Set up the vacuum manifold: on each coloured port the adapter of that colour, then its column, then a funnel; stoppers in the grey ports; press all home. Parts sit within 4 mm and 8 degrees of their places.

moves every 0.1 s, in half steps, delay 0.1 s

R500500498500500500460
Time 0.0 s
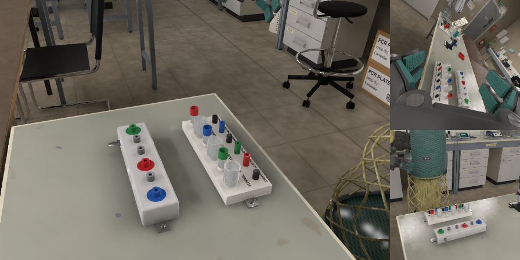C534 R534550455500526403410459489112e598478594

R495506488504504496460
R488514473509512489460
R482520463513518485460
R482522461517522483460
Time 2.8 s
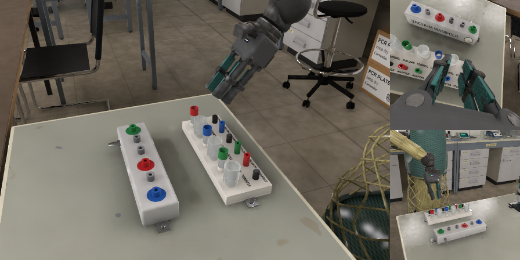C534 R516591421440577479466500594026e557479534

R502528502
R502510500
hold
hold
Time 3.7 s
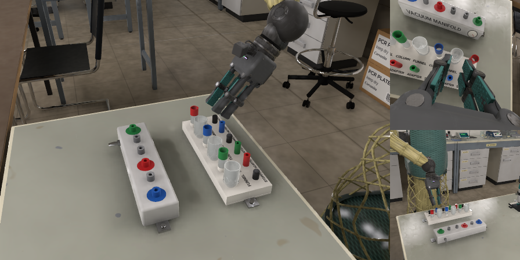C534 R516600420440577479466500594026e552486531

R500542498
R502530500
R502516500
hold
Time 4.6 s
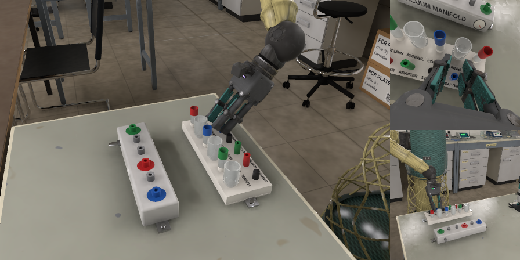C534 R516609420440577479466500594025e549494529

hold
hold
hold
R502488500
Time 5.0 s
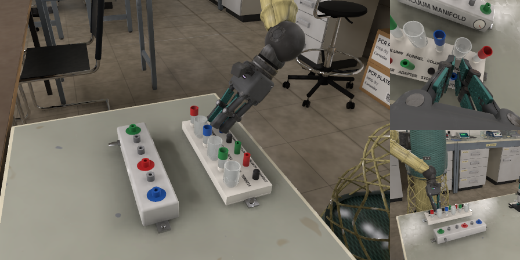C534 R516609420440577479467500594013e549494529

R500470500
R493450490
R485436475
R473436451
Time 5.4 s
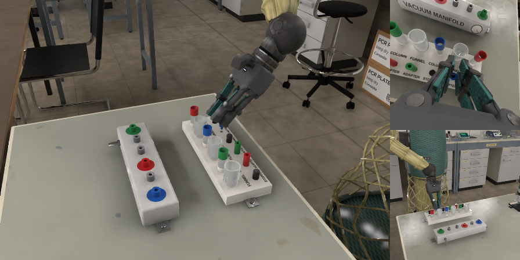C534 R515603419440577478466500594013e551489529

R462446432
R453460420
R449474415
R449484413
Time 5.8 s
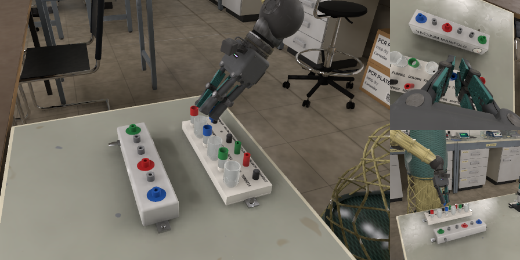C534 R507591406441578479467500594013e552482518

R449488411
R449494411
R449500413
R449504413
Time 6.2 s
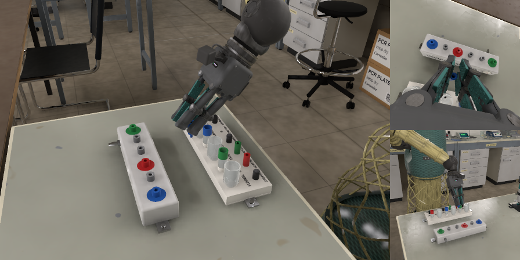C534 R496588386441578479467500594013e549485501

R451508417
R456514426
R462518438498500502500
R476522457
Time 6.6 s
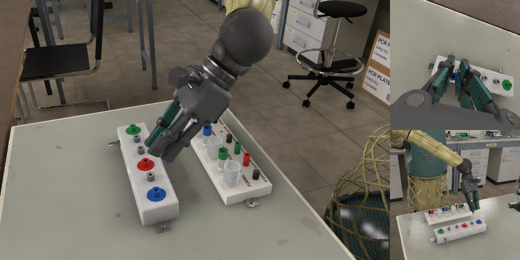C534 R485590368441578479467500594013e547493484

R487526479
R496522494
hold
hold
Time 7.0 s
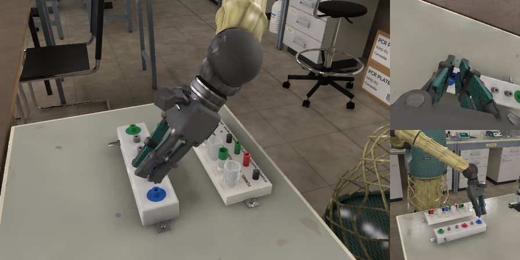C534 R481595362440577478467501594013e546499478

R500502500
R500502500
hold
hold
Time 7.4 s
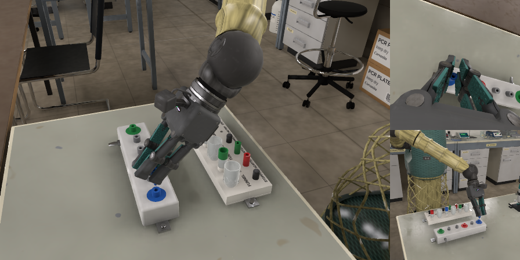C534 R481595362440577478467501594013e546499478

R500508500
R500516498
R500518498
R500516500
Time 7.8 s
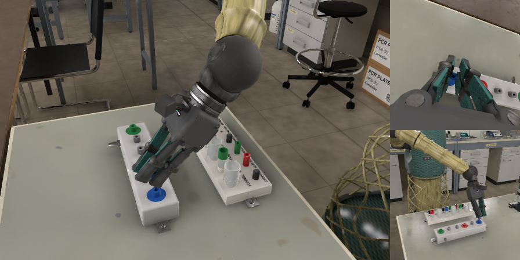C534 R481598361440577478467501594013e546500477

R500520500
R498526500
R498526500
hold
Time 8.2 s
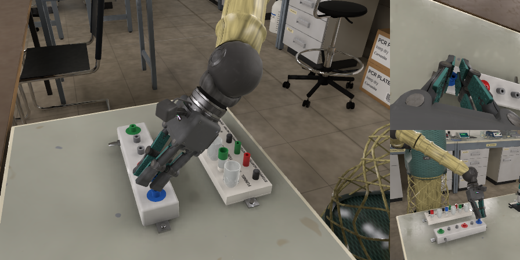C534 R481599361440577478467501594013e546501477

hold
R496528498
R496534498
R494542498
R494548498
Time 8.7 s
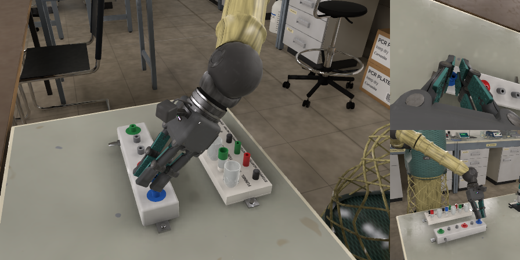C534 R481600361440577478467501594013e546502476

R494548498
hold
R496526498
R498512498
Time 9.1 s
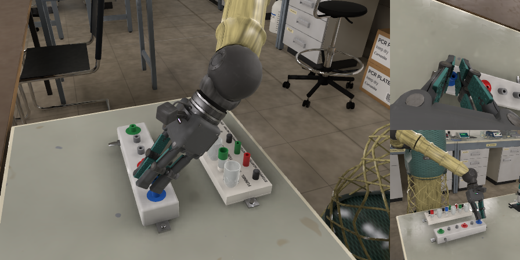C534 R481601361440577478467501594013e545503476

R500504500
R500498500
R500496500
hold
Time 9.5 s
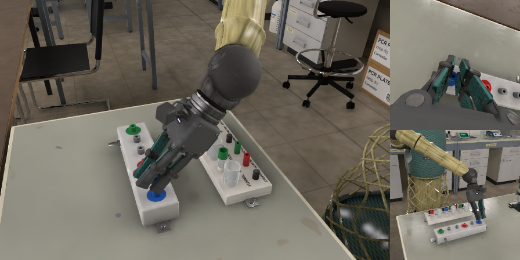C534 R481601361440577478467501594013e545502477

hold
R500498500500500500513
R500500500
hold
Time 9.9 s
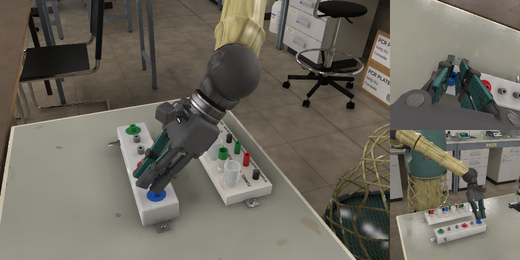C534 R481600361440577478467501594027e545502477

R504500500
R514484503
R527468511
R543458524
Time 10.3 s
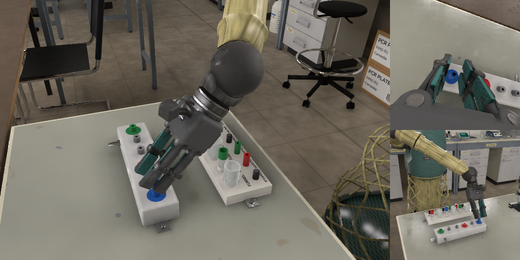C534 R483598362440577478467501594026e546501477

R558460537
R565472554
R572488566e513452553
R574502572e511462553
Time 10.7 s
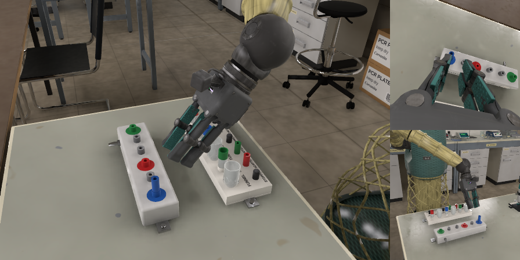C534 R496591372440577478467501594026e548490486

R572510574502502500500
R570516576
R570522574500500500500
R566532570
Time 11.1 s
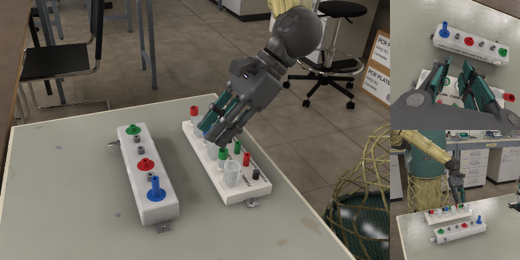C534 R512593388439576478467500594026e550483499

R556542563
R536552540
R519558519
R508550508
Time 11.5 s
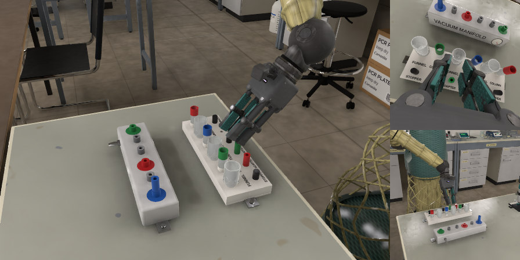C534 R523603399439576478467501594026e549486507

R502536502
R502518500
hold
hold
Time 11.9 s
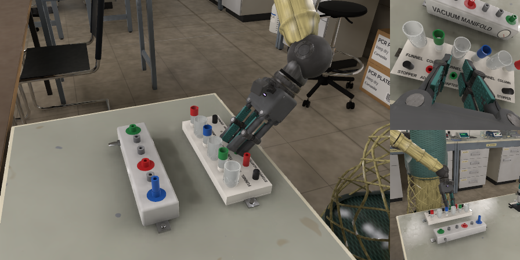C534 R523609400439576478467500594026e546492506

hold
R500500500500500500474
hold
hold
hold
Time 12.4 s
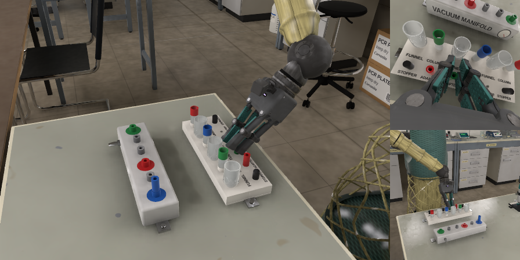C534 R523609400439577478467500594013e546492506

hold
hold
R500488500
R498468500
